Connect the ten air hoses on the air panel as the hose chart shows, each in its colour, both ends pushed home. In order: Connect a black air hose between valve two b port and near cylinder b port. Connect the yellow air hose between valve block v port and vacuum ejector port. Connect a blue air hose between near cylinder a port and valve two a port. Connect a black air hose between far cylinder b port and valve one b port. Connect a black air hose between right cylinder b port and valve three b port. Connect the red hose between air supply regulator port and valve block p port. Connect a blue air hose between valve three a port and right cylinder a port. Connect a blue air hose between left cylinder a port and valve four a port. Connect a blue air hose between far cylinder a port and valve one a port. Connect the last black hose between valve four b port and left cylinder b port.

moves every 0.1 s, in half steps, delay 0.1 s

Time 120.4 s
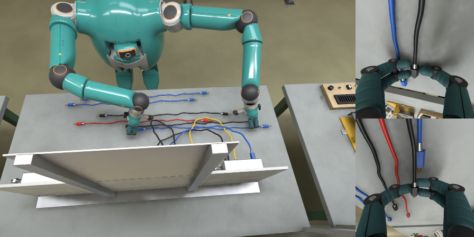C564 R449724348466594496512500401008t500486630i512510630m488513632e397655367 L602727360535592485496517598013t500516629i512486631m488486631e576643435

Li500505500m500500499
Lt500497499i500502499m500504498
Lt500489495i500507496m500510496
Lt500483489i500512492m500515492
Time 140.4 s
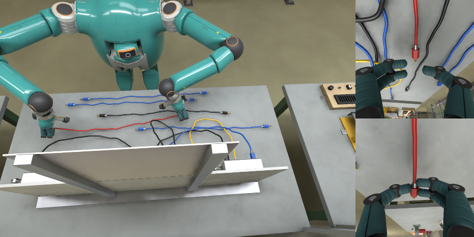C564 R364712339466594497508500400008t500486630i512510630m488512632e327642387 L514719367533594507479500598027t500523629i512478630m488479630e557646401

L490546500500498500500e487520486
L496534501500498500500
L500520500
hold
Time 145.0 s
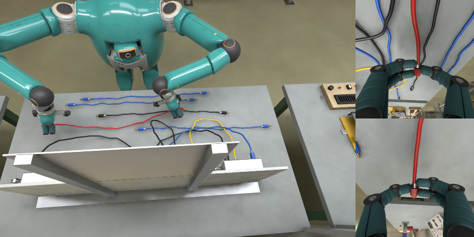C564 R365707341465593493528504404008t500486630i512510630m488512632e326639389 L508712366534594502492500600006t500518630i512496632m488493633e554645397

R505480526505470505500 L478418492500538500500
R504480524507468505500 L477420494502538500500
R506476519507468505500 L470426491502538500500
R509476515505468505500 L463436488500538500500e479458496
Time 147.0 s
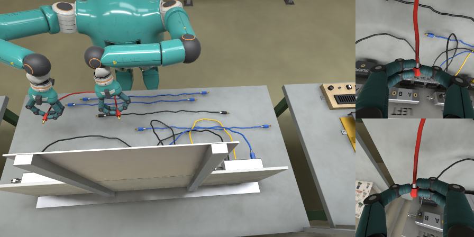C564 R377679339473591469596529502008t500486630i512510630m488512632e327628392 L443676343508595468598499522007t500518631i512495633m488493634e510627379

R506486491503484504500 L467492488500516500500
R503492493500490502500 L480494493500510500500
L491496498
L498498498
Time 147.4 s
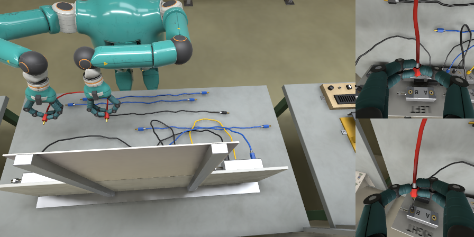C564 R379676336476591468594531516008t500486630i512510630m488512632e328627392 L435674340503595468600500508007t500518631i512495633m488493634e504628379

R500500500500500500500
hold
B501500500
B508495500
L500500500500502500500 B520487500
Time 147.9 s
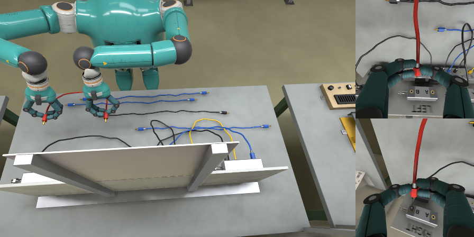C564 R379676336476591467594531516008t500486630i512510630m488512632e328627392 L435674340503594467600500508007t500518631i512495633m488493634e504628378

L497504494 B530480500
B533478500
R497504496502500500500 B527481500
L503496504 B514490500
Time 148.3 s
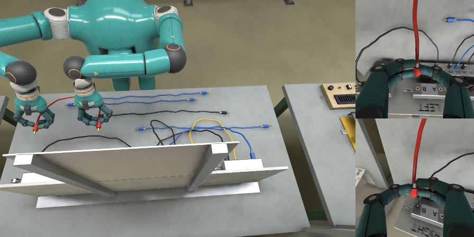C564 R372676324476591468594531516008t500486630i512510630m488512632e321627380 L428674328503594467600500507007t500518631i512495633m488493634e498628367

hold
hold
hold
hold
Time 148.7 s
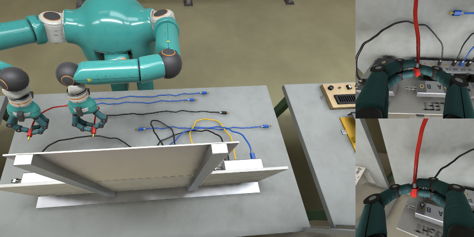C564 R370675321476591468594531516008t500486630i512510630m488512632e319627376 L426673325502594467600500507007t500518631i512495633m488493634e495628363

hold
hold
hold
hold
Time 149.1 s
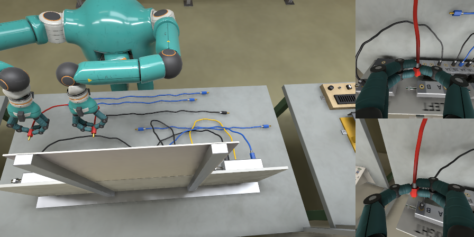C564 R370676321476592468594531516008t500486630i512510630m488512632e319627376 L426674324503594467600500507007t500518631i512495633m488493634e496628363

R500496498 L499510494
R499488496 L500522488
R501476494 L502540477
R501466494 L502556467
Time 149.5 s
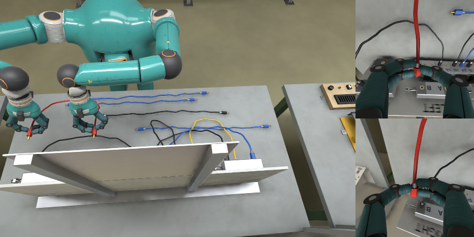C564 R370675321476592468594531516008t500486630i512510630m488512632e319627376 L426676323503594467600500507007t500518631i512495633m488493634e495629363

R501474492 L504574455
R500488490 L504586446
R501504484 L504592444t500481488i500515489
R501510473 L502592447t500479486i500517488m500520486e484550493
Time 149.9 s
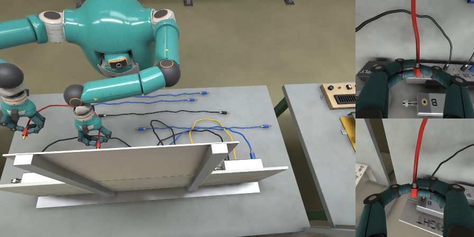C564 R370669319476592468594531516008t500486630i512510630m488512632e320626376 L427691314503595468600500507007t500518631i512495633m488493634e494639360

R502514465 L503582453t500478485i500518487m500521485e485542495
R503514461 L503564463t500477484i500519486m500522484
R502512469 L502544475
R503504481 L499522486t500478485i500518487m500521485
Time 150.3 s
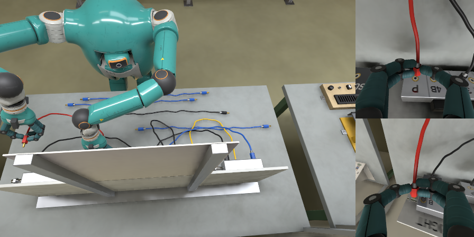C564 R370672312476592468594531516008t500486630i512510630m488512632e323627372 L428709303503595468600499507007t500518631i512495633m488493634e490649359

R501502492 L499512496t500481488i500515489m500518488
L500506498t500482489i500515490
hold
R500500500
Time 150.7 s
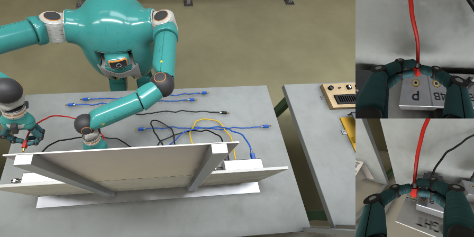C564 R371673309476592468594531516008t500486630i512510630m488512632e324628371 L428713301503594467600500507007t500518631i512495633m488493634e489651359

hold
hold
hold
L502492491500504500500
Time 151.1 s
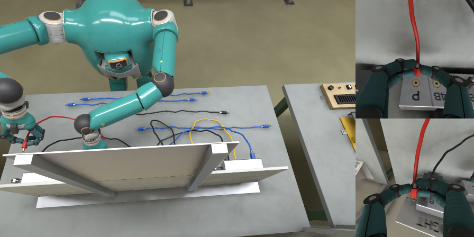C564 R371673309476592468594531516008t500486630i512510630m488512632e324628371 L428713301503594467600500507007t500518631i512495633m488493634e489651359

L503484483500508500500
L501488482
L501498484
L501504484
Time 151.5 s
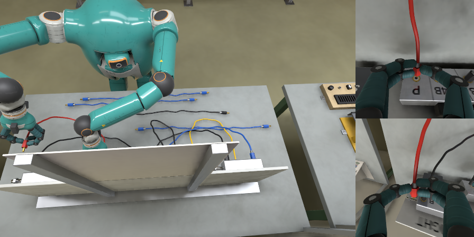C564 R371673309476591468594531516008t500486630i512510630m488512632e324628371 L428711299502594467600500504007t500518631i512495633m488493634e489650359

L501508484
L501506486
L502500487
L502498489
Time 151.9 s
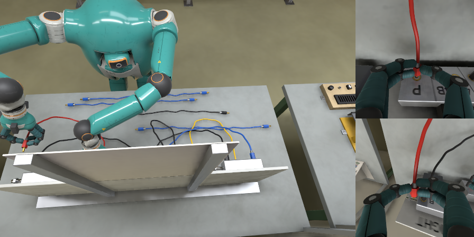C564 R371673309476592468594531516008t500486630i512510630m488512632e324628371 L428712295501594467600500504007t500518631i512495633m488493634e487652359

Lt500481488i500515489m500519488
L501500492t500479486i500517487m500520486
Lt500477485i500518487m500522485
Lt500477484i500519486m500522484
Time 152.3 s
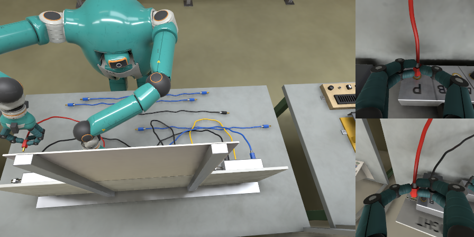C564 R371673309476591468594531516008t500486630i512510630m488512632e324628371 L428712294501595467600500504007t500518631i512495633m488493634e486652359

hold
hold
L502498489
L502498487
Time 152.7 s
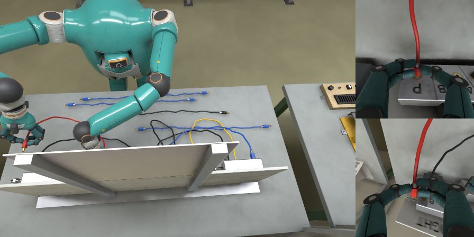C564 R371673309476591468594531516008t500486630i512510630m488512632e324628371 L428712294501594467600500504007t500518631i512495633m488493634e486652359

L503498485
L503498481
L504500477
L503498475
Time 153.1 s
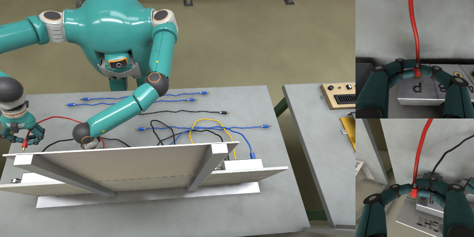C564 R371673310476591468594531516008t500486630i512510630m488512632e324628371 L428711293501595468600500504007t500518631i512495633m488493634e484652359

L504500477
hold
hold
L503498481
L504498479
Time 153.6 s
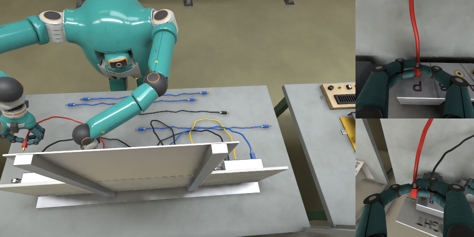C564 R371673310476591468594531516008t500486630i512510630m488512632e324628371 L428711292502595468600500504007t500518631i512495633m488493634e483652359

hold
hold
hold
L503498493
L501498504
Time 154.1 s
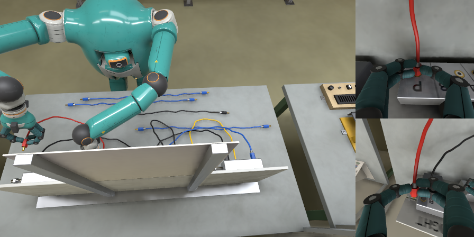C564 R371673310476591468594531516008t500486630i512510630m488512632e324628371 L428711292502595468600500504007t500518631i512495633m488493634e483653359

L501498506
L501498506
hold
hold
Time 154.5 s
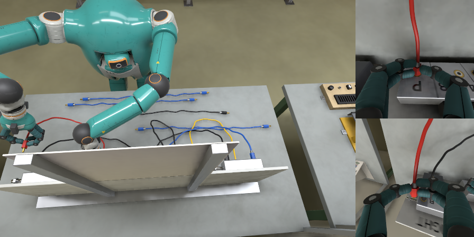C564 R371673309476592468594531516008t500486630i512510630m488512632e324628371 L429711292501594467600500504006t500518631i512495633m488493635e485652359

hold
Lt500476484
Lt500482489i500512490m500515488
Lt500494496i500497495m500500494
Lt500502497i500487497m500489496
Lt500504498i500486498m500488496
Lt500506500i500488500m500489499
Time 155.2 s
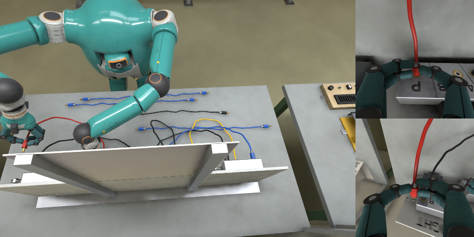C564 R371673309476592468594531516008t500486630i512510630m488512632e324628371 L429711292501594467600500504012t500517629i512488630m488487631e485652359

Lt500503500i500495500m500495500
L500500500t500501500
L500498502
L501492504m500501500
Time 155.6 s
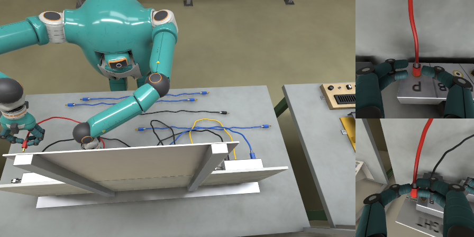C564 R371673309476592468594531516008t500486630i512510630m488512632e324628371 L429711293501594467600500504024t500521629i512480630m488480630e485652359

L499482506
R508498501 L500466510
R521496502 L502454520e514466501
R540490507 L506454544500492500500
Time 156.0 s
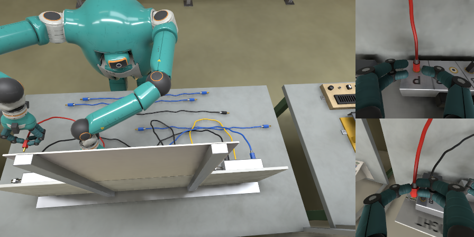C564 R372673309476592468594531516008t500486630i512510630m488512632e325628371 L428706295501594467600500504023t500521629i512480630m488481630e486650359

R557488510502500500500 L514462566500482500500
R574506513 L525478579500476500500
R580532516504502501500e555504465 L537490581500470500500
R560566505e541518470 L559498564500470500500
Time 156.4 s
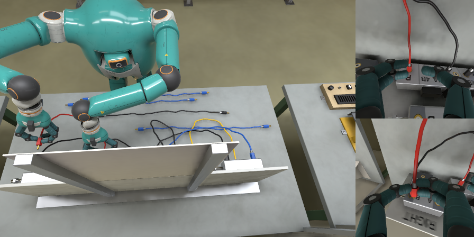C564 R385673312476592469594531517008t500486630i512510630m488512632e332627366 L432699309506594467598500517023t500521629i512480630m488481630e495643360

R533588492e524534475 L575498543500472500500e565486512
R507600480e507544482 L570500528502476500500e557488514
R489598472 L557500520502480500500e543492512
R478596468t500516489i500489494m500485492 L539502513502486500500
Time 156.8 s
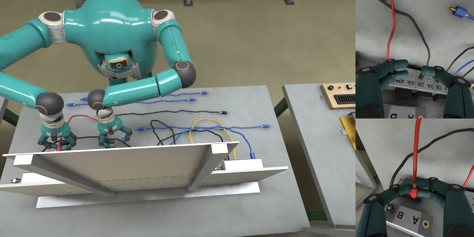C564 R391692309475592470594531516008t500486630i512510630m488512632e339633360 L447698318512594468593500536023t500521629i512480630m488481630e508640362

R475590466t500518488i500488493m500483491 L523500506500492500500
R476578468t500519486i500486492m500482489 L511500502
R478560471t500516489i500488494m500484491 L504500501
R484538481t500515490i500490494m500485492
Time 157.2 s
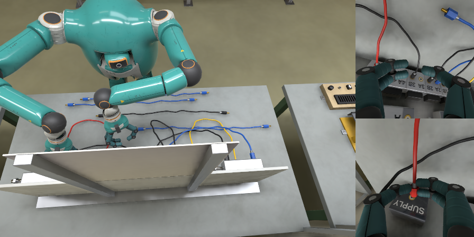C564 R386710302475592470594531516008t500486630i512510630m488512632e338643359 L452699320514594468591501541023t500521629i512480630m488481630e513640364

R490522488
hold
R498506498
hold
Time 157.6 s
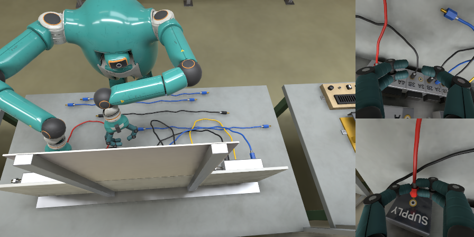C564 R384714300475592470594531516008t500486630i512510630m488512632e338646358 L452699320514594469591500541023t500521629i512480630m488481630e513640364

R498502498
R500500498
hold
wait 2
R500496488502500500500
